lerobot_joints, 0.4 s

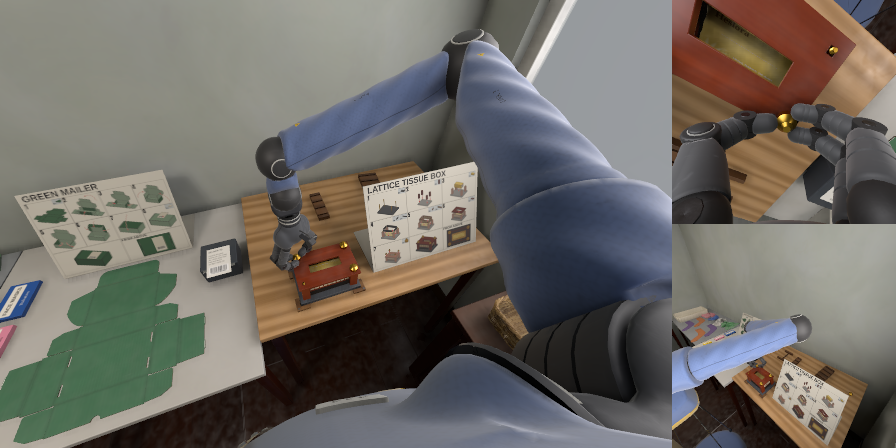R joints 97 28 -111 121 -71 -4 64, 594 -63 926, -1 1 -100, -46 89 1, 13, tips 0 -19 158, 15 17 160, -15 16 159. Torso joints 774. Base. Head -19 48. Camera 132 -31 1588, 63 -22 -75, -33 -94 0
{"j1.pos": 96.6, "j2.pos": 27.8, "j3.pos": -111.2, "j4.pos": 121.3, "j5.pos": -71.2, "j6.pos": -4.1, "j7.pos": 64.4, "grip.pos": 8, "thumb_x.pos": 0.0, "thumb_y.pos": -18.9, "thumb_z.pos": 157.7, "index_x.pos": 15.2, "index_y.pos": 17.3, "index_z.pos": 159.7, "middle_x.pos": -15.2, "middle_y.pos": 15.7, "middle_z.pos": 159.5, "t1.pos": 774.3, "forward.pos": 0.0, "left.pos": 0.0, "turn_left.pos": 0.0, "pan.pos": -19.3, "tilt.pos": 47.9}

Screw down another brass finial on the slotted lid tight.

{"j1.pos": 94.9, "j2.pos": 28.4, "j3.pos": -109.1, "j4.pos": 121.5, "j5.pos": -73.2, "j6.pos": -4.8, "j7.pos": 109.1, "grip.pos": 0, "thumb_x.pos": 0.0, "thumb_y.pos": -13.2, "thumb_z.pos": 155.5, "index_x.pos": 15.2, "index_y.pos": 12.0, "index_z.pos": 157.5, "middle_x.pos": -15.2, "middle_y.pos": 12.2, "middle_z.pos": 158.0, "t1.pos": 774.4, "forward.pos": 0.0, "left.pos": 0.0, "turn_left.pos": 0.0, "pan.pos": -19.3, "tilt.pos": 47.9}
